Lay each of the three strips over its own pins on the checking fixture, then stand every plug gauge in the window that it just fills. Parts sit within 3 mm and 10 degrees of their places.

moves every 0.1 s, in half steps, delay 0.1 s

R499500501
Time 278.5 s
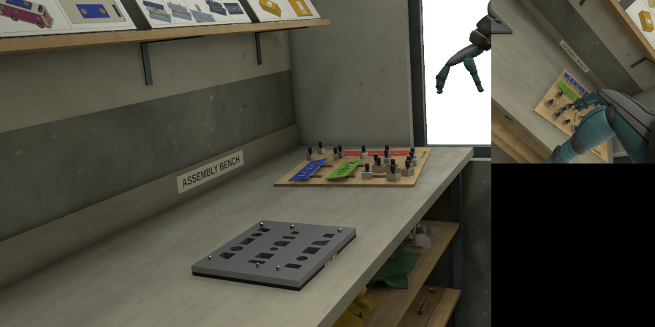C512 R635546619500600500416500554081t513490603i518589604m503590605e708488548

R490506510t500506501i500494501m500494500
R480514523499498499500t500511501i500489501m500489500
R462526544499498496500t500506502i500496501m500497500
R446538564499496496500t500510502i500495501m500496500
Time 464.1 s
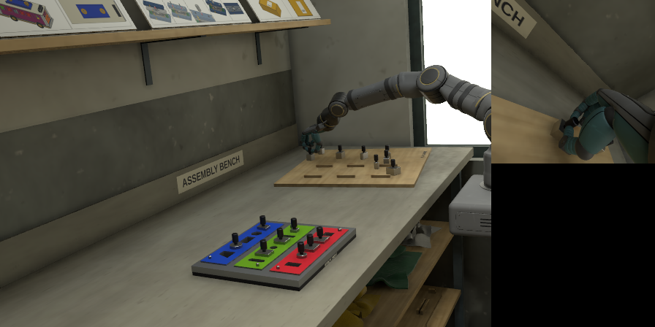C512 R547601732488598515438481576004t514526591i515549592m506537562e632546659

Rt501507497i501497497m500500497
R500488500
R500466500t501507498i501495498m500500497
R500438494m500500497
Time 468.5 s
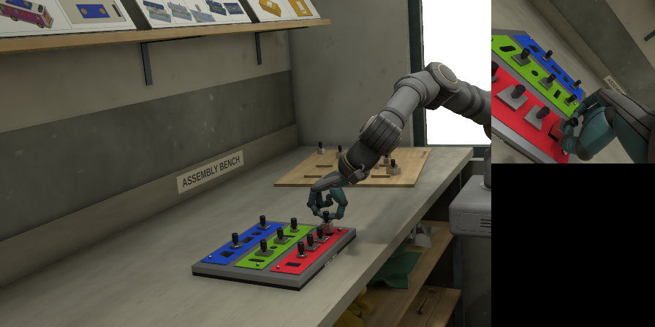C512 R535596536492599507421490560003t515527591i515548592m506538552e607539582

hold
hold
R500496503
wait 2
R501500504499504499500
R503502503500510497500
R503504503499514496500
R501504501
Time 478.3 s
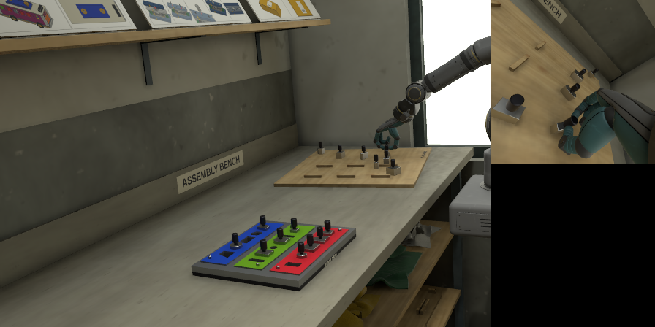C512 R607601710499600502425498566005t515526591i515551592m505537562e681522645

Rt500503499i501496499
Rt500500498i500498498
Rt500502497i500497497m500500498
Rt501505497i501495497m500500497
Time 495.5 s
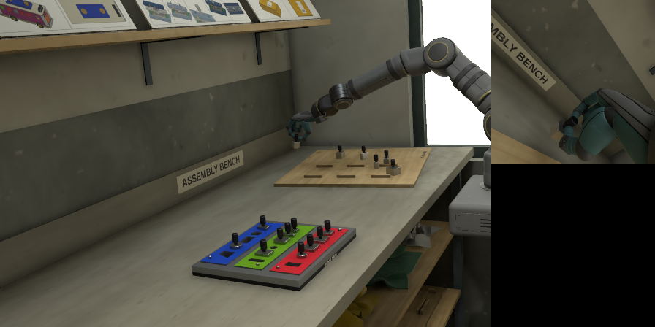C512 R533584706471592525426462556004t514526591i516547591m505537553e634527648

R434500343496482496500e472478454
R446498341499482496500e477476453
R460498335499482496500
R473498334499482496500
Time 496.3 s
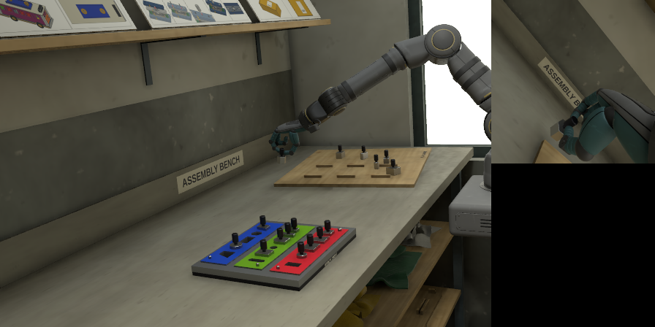C512 R520584653471594517415467541004t514526591i516547591m505537553e629518631

R498500332497482494500t501507496e495486463
R487498331497480494500e482498470
R473500334497480494500e465512475
R464500337497480494500e454524475
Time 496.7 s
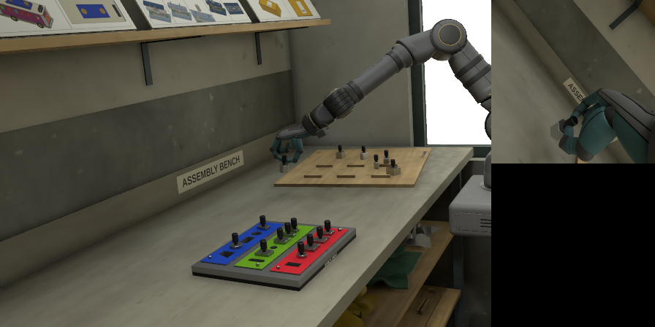C512 R519584625473595513410470532004t515526591i516547591m505537553e628515624

R457498338497480494500e442532472
R454498338496480496500e437540467
R452498338497480497500e433548459
R452498338497480497500
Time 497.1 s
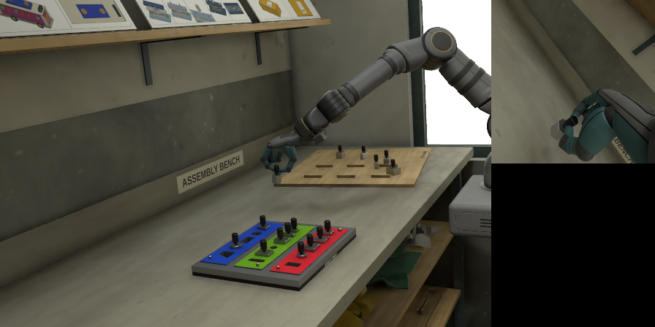C512 R512584598474596509406473522003t515526591i516547591m505537553e620520620

R452498338497480497500
R452498338496480496500
R452498338496480496500
R453502342497480497500
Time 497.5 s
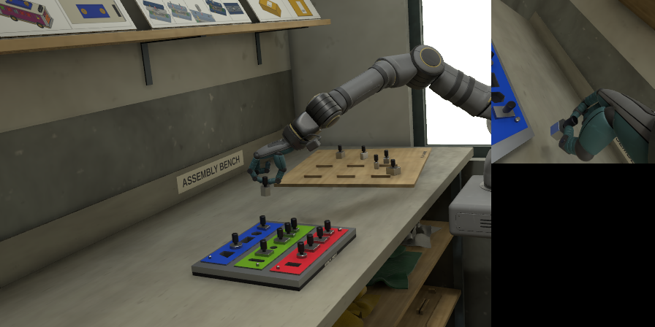C512 R504584571476597504404476512003t515526591i516547591m505537553e608530610

R461524368499484499500
R470546398499488499500
R481558440500492500500
R489556472
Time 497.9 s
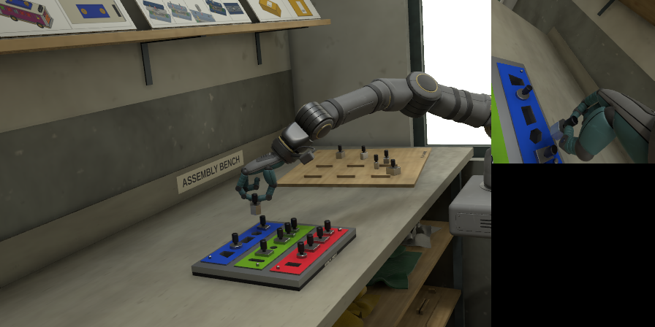C512 R498589549479598502402479504003t515526591i516547591m505537553e600544594

R496540493
R500524500
hold
hold
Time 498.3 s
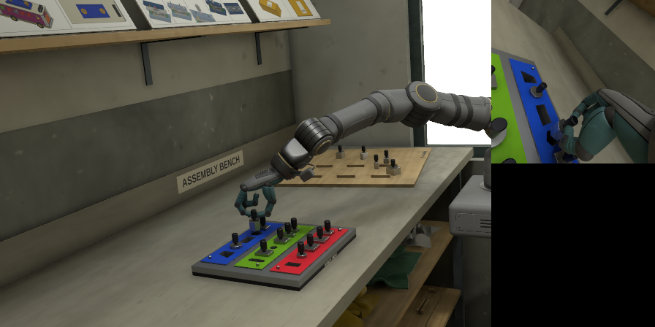C512 R497595547478598502402478502003t515526591i516547591m505537553e599549591

hold
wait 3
R503498503t501507496i500496499
hold
hold
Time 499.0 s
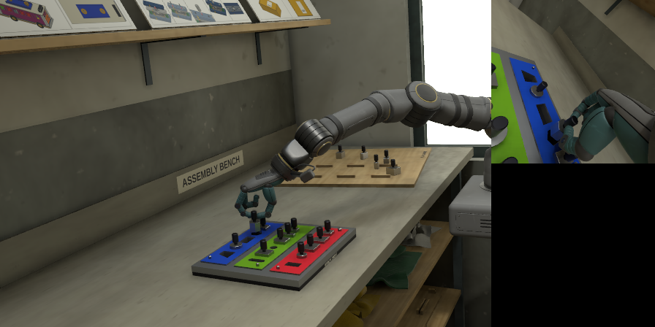C512 R497596547478598501402478503003t515526590i515547591m505537553e599549591

hold
hold
R503500506497504497500
R503502509494508494500
R503504509
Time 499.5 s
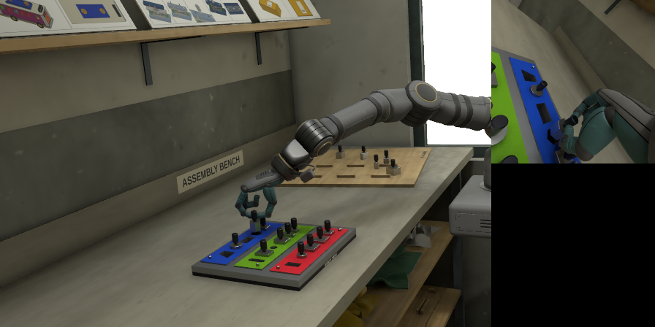C512 R497596547478598501402478503003t515527590i515548592m505537553e599549591

R503504506
R503504503
R501504501
R500504503
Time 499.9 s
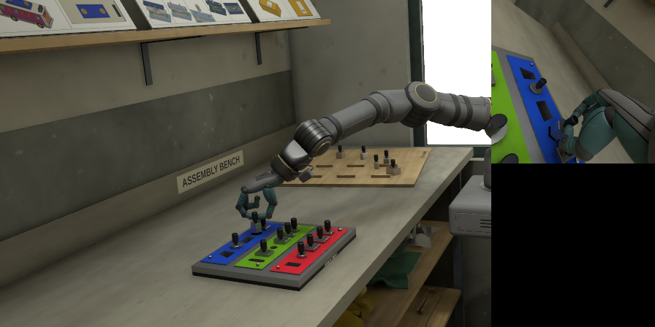C512 R497597548481598500402481506003t515527590i515548592m505537553e599550591

R501506501
R501508501
R501510501
R501510501
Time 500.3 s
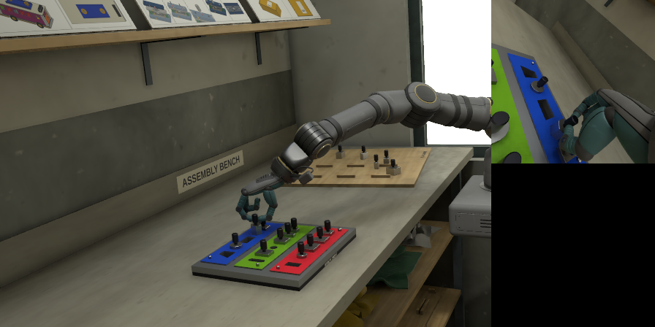C512 R497598548480598500402481507003t515527590i515548592m505537553e599550591

R501512501
R501512501
R500510503
R500506503
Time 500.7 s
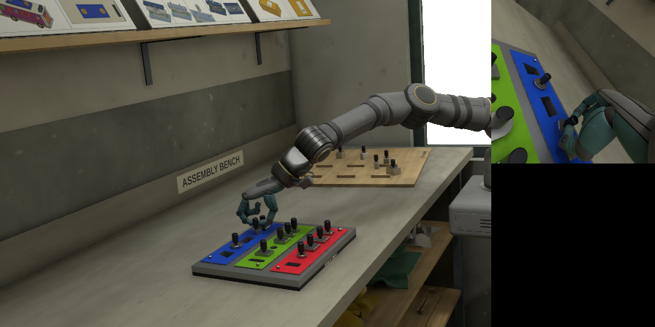C512 R497600548481598500402481506003t515527590i515548592m505537553e599551591

hold
R501500501
hold
hold
hold
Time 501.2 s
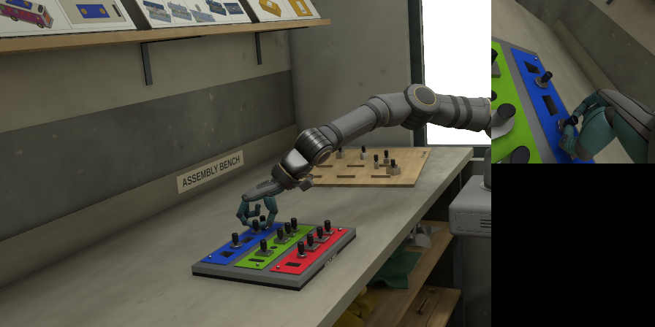C512 R497601548481598500402481506003t515527590i515548592m505537553e599551591

Rt500503499i500498499
Rt500501500i500499500
Rt500499500i500501500
Rt500498500i500502500
Rt500497500i500503500
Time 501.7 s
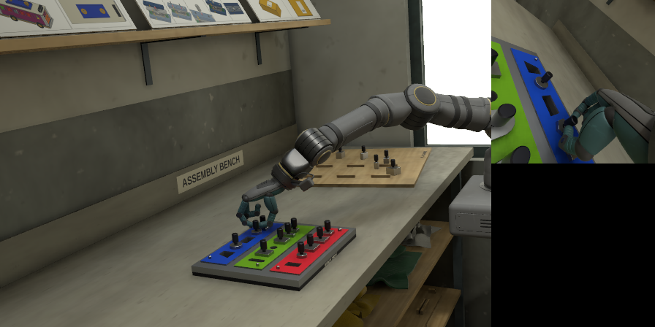C512 R497601548481598500402481506005t515526591i515549592m505537553e599551591

Rt500497500i500503500
Rt499495500i499508500m500499503
Rt499498500m500500505
Ri499505499m500500506
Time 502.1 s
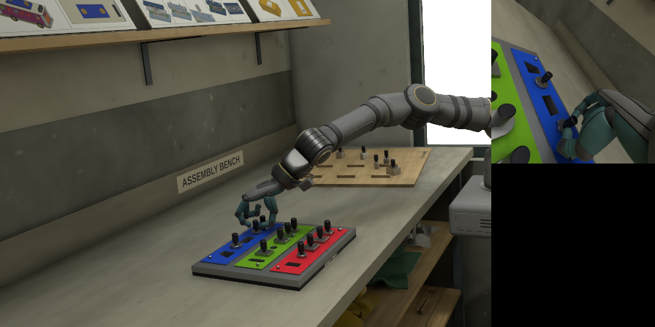C512 R497601548481598500402481506010t515522590i515553592m505537553e599551591

Rm500500505
R501488501m500500504
R501468501m500500503
R505450517m500500502e504476521
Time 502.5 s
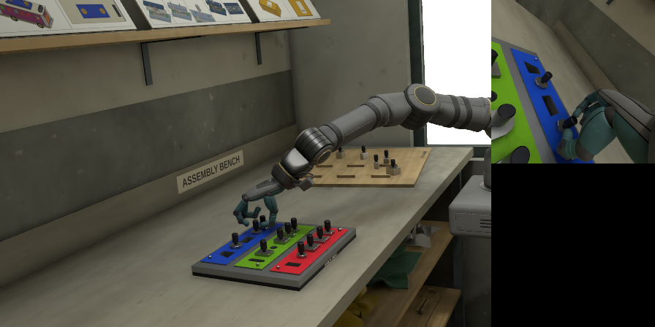C512 R497601548481598500402481506013t514521590i514557591m505537561e599551591

R516440543500502500500e509450550
R533450580499506499500
R546468614499508499500
R557486637499510496500
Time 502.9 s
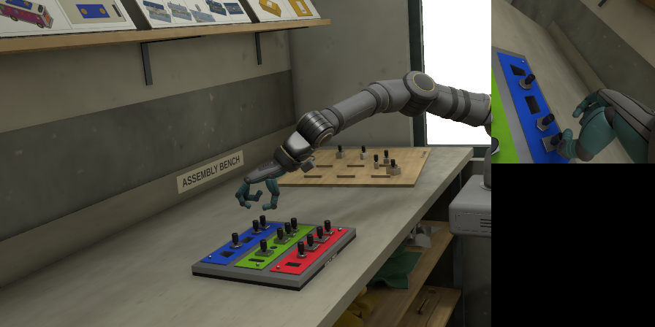C512 R500592556480598500402480508013t514521590i514558591m505537562e600544598

R563498651500512494500
R566500654499512493500e565428590
R567502655499512493500e569438580
R566502657499512493500e572446572
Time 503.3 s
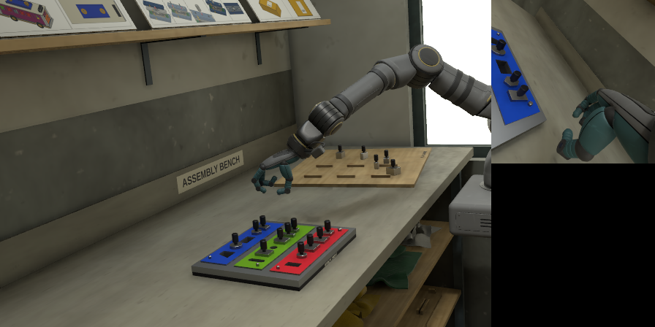C512 R510591579482598500403482514013t514521590i514558591m505537562e609529614

R566502654500512494500e574450562
R564502655500512494500
R566502654500512494500
R563500654497512494500
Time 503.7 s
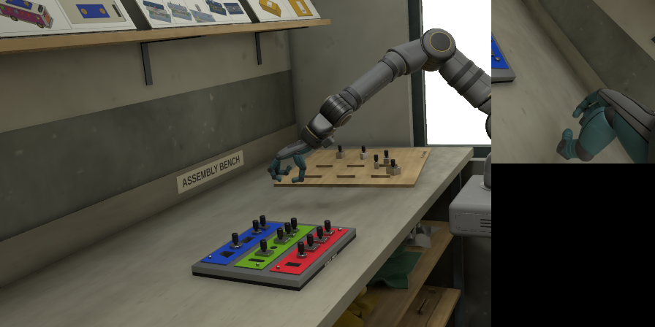C512 R520592604485599501403485520013t514521590i514558591m505537562e621521624

R564500652497512494500
R563500654499512496500e564484541
R563500654500512494500e563492545
R563500651500512494500e559500549
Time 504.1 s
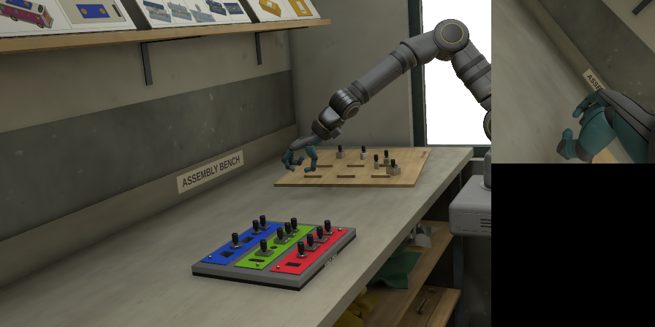C512 R531592629487599501405487527013t514521590i514558591m505537562e632516631

R563500651500512494500e559508552
R563502651499512496500e557514556
R563502654499512496500e557522559
R563500654499512496500e557530562
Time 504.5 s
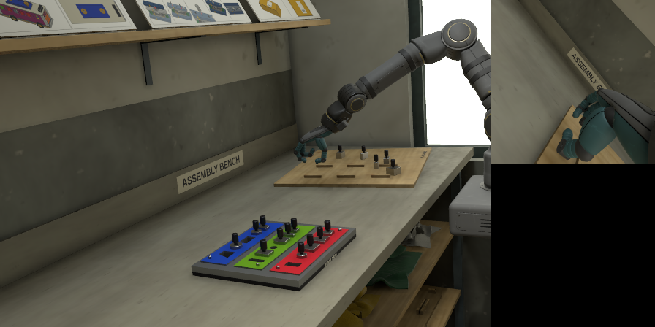C512 R541592653490599502406490533013t514521590i514558591m505537562e642516639

R563500654499512496500e554536562
R563500651499512496500e551542559
R563500651499512496500e547546554
R563502651500512497500e542552552
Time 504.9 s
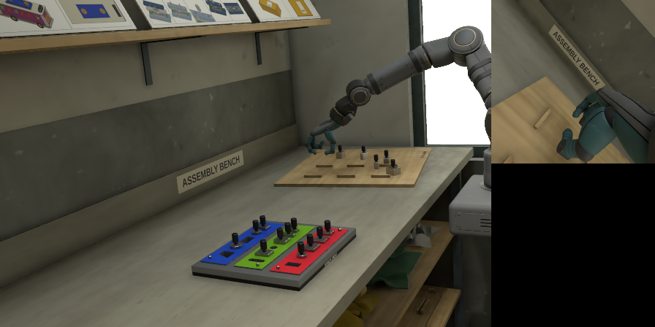C512 R551592678492600501408493539013t514521590i514558591m505537562e651522649

R561500652501512496500e535556550
R561502652501512496500e526560547
R563500651499510496500e516560543
R561502644499510496500e505560537
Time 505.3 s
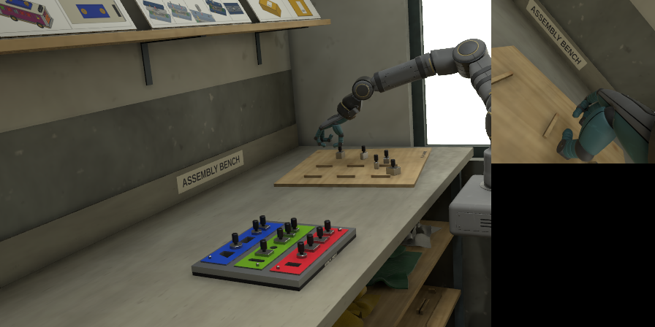C512 R560592700494600502411494545013t514521590i514558591m505537562e657531658

R556502632500510497500e494556531
R546502611500510497500e487550524
R535502588e484540518
R525500560e486528511
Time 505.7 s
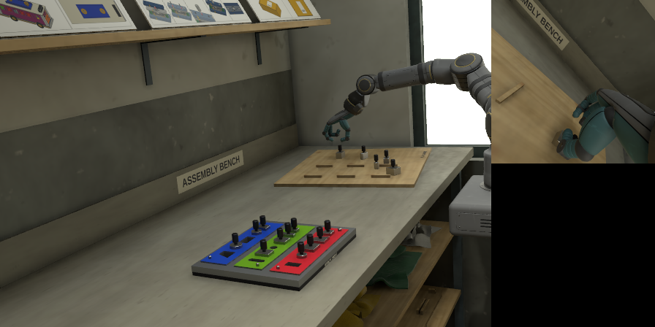C512 R570593724497600501413497550013t514521590i514558591m505537562e657541663

R514500531501502499500e491514506
Re497506503
hold
hold
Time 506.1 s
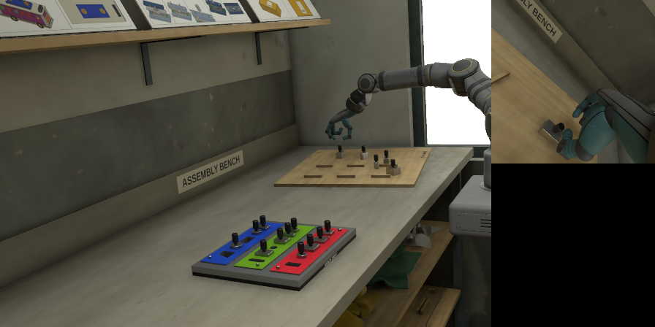C512 R573593730497600501414497551013t514521590i514558591m505537562e655544665

hold
hold
hold
R497500500
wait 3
R499510499
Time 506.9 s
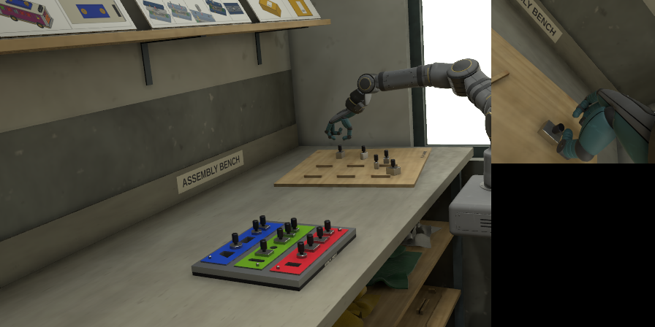C512 R573593730497600501414497551013t514521590i514558591m505537562e655544665

R499522499501500499500
R499532499
R499536499
R497532500
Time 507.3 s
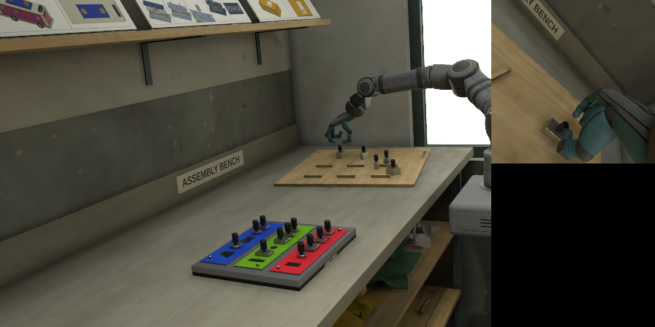C512 R572596729498600502414497551013t514521590i514558591m505537562e655545665

R499528499
R500518500
hold
hold
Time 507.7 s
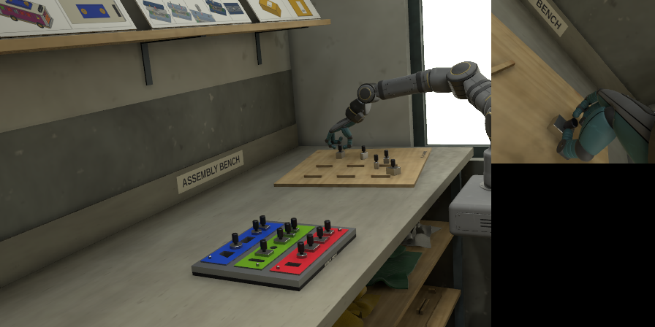C512 R572601729498600502414497551013t514521590i514558591m505537562e655546666

hold
Rt500503500i500497500
Rt501505500i501495500
hold
Ri501495500
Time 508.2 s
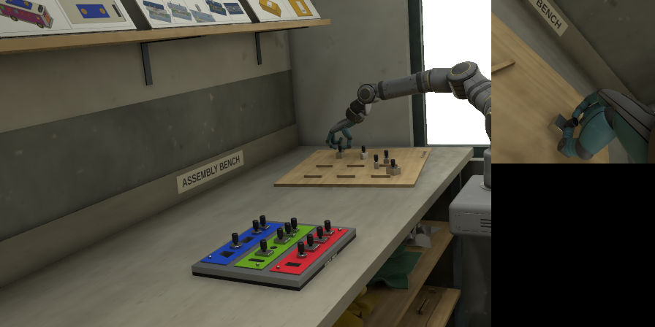C512 R572601729498600502414497551008t514524591i515554591m505537562e655546666

Ri500495500
Rt500501500i500495500
Rt500502500i500495500
Rt500499500i500499500
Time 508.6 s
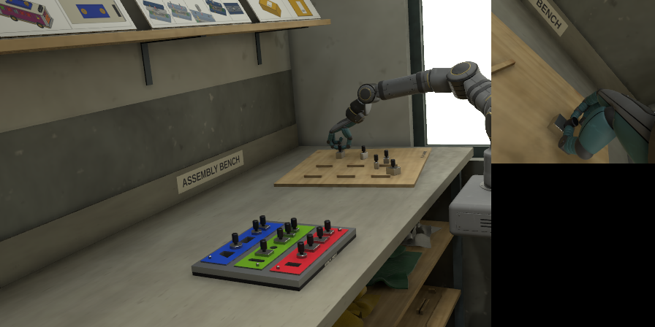C512 R572601729498600502414497551004t515526591i515549592m505537562e655546666

Rt500501498i500498498
Rt500504497i501496497m500500497
R500496500t501506497i501495497
R499478499
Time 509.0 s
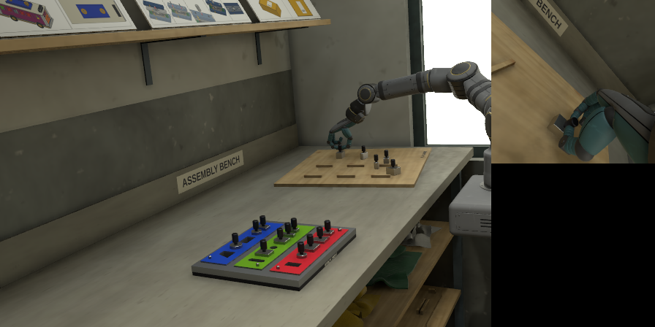C512 R572601729498600502414497551003t515526590i515548591m505537561e655546666

R499454499t501506498i501495498m500500497
R496424490
R492406477m500500497
R477416439i501494498m500500497e507444473
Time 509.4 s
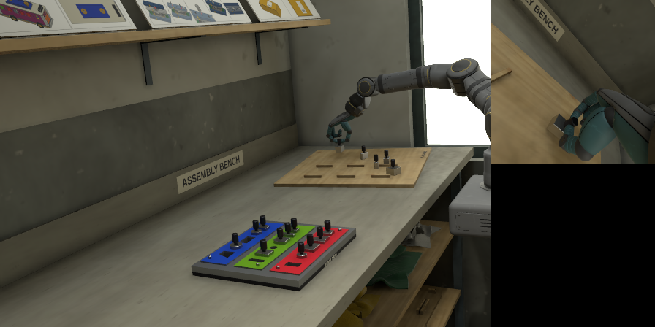C512 R572593729498600502414497551003t515527590i516548591m505537557e655544665

R461442399500502500500e512434466
R450472368
R446490352t501506498i501494497m500500498
R444498348
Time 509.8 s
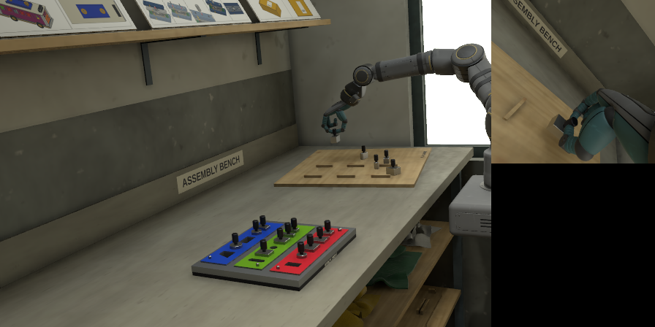C512 R566584713498600502415497552003t515527590i516548592m505537555e656534660

R444502348
R444502348e471442442
R444502348e466450441
R444500348497502500500e460456441
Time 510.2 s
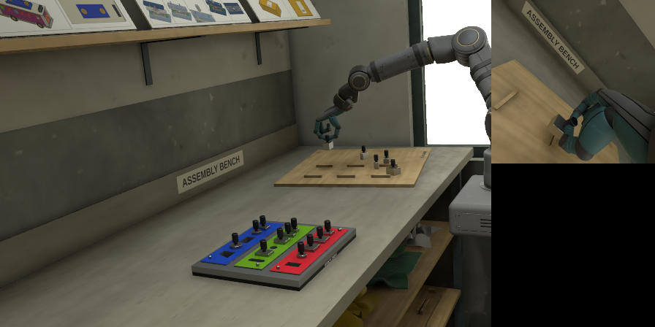C512 R556584688498600502415497552003t515527590i516548592m505537553e654522650

R443500349e456462440
R443500349e453470443
R443500349e450478445
R443500349e448486450
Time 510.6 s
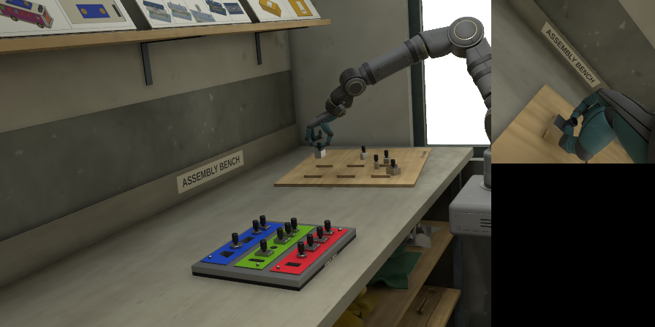C512 R547585663498600502415497553003t515527590i516548592m505537553e647516640

R444500348500500500500e446494455
R444500351e441502460
R443498349500502500500e437508464
R443498349e431516464
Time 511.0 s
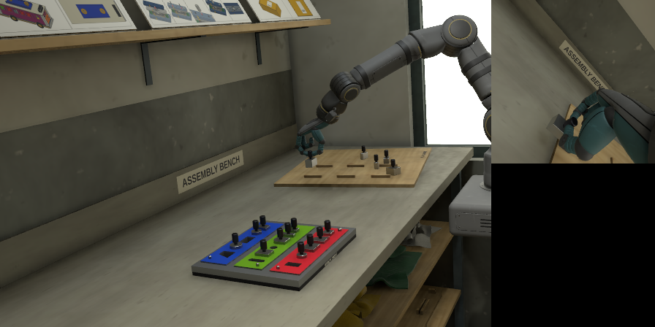C512 R538585639498600502415497553003t515527590i516548592m505537553e638514632

R444500348e426524464
R444500348e421532459
R443500349
R444500351
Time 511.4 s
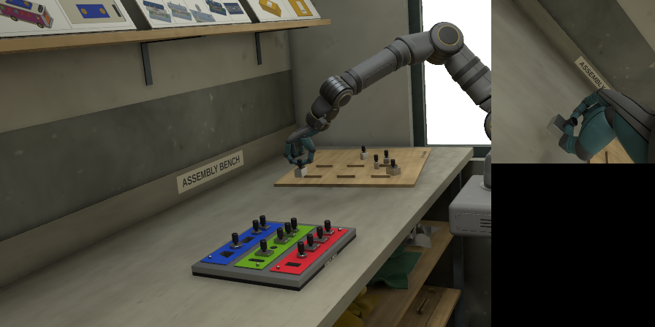C512 R528585614498600502416498554003t515527590i516548592m505537553e626517627

R444500351
R447500354
R448500361500502500500
R457500378
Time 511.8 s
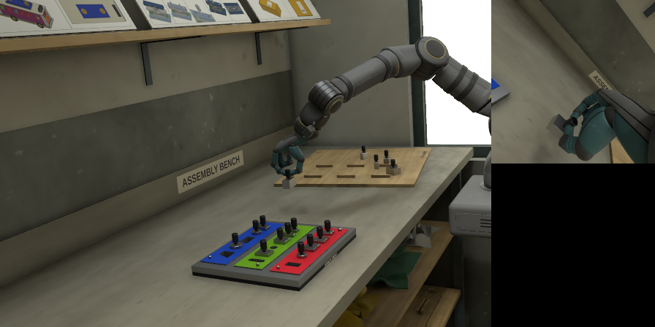C512 R519585589498600501416498554003t515527590i516548592m505537553e613525616

R466502402
R480500439
hold
hold
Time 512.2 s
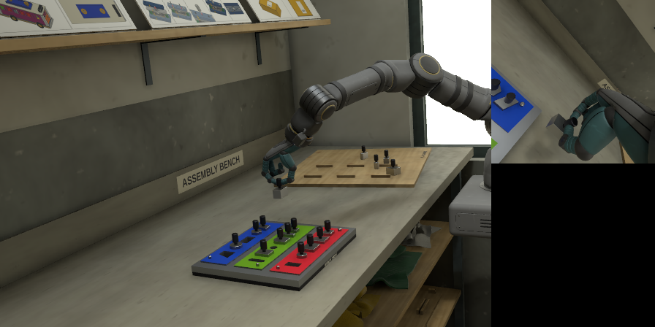C512 R514586574499600502416498555003t515527590i516548592m505537553e605534603

hold
R500498500
hold
hold
B500504500
